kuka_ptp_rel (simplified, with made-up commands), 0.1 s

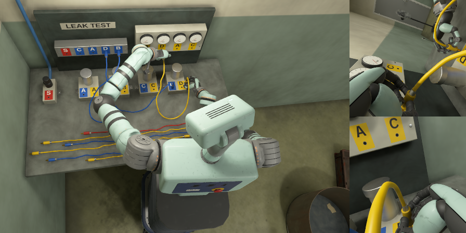R joints 26 20 -40 93 7 -46 123, 542 -18 77, 38 77 -51, 89 -46 -2, 0, tips 15 28 90, 15 49 92, 5 29 66. L joints 55 41 -40 81 96 -55 -39, 612 111 201, 48 -12 -87, -17 96 -23, 0, tips 13 -28 90, 16 -49 92, 5 -28 69. Torso joints 336. Base. Camera -237 260 1340, 40 -15 -90, -6 -99 14

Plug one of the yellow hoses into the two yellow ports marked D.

R: PTP_REL {A1 -0.20, A2 -0.86, A3 -0.05, A4 0.04, A5 -0.45, A6 -1.01, A7 0.15}
L: PTP_REL {A1 0.52, A2 -0.42, A3 0.15, A4 -1.41, A5 0.93, A6 -0.36, A7 0.13}
